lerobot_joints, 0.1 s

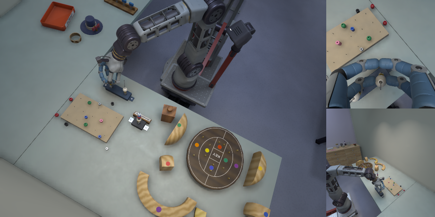R joints 34 -2 103 0 51 91, 722 -297 912, 40 -28 -87, -57 -82 0, 0, tips 18 -9 130, 18 4 130, -18 16 131, -18 -17 131. Torso joints 54. Base. Camera 1119 85 1781, -41 -8 -91, -45 89 12
{"j1.pos": 34.5, "j2.pos": -2.3, "j3.pos": 102.6, "j4.pos": -0.4, "j5.pos": 50.5, "j6.pos": 90.7, "grip.pos": 0, "thumb_x.pos": 18.4, "thumb_y.pos": -8.8, "thumb_z.pos": 130.2, "index_x.pos": 18.4, "index_y.pos": 4.2, "index_z.pos": 130.2, "middle_x.pos": -18.4, "middle_y.pos": 16.3, "middle_z.pos": 130.8, "ring_x.pos": -18.4, "ring_y.pos": -16.5, "ring_z.pos": 130.6, "t1.pos": 53.7, "forward.pos": 0.0, "left.pos": 0.0, "turn_left.pos": 0.0}

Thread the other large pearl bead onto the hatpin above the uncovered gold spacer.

{"j1.pos": 34.6, "j2.pos": -3.3, "j3.pos": 109.2, "j4.pos": -0.1, "j5.pos": 41.9, "j6.pos": 90.5, "grip.pos": 0, "thumb_x.pos": 18.4, "thumb_y.pos": -7.4, "thumb_z.pos": 129.8, "index_x.pos": 18.4, "index_y.pos": 2.0, "index_z.pos": 128.7, "middle_x.pos": -18.4, "middle_y.pos": 12.6, "middle_z.pos": 129.4, "ring_x.pos": -18.4, "ring_y.pos": -13.5, "ring_z.pos": 128.7, "t1.pos": 53.7, "forward.pos": 0.0, "left.pos": 0.0, "turn_left.pos": 0.0}
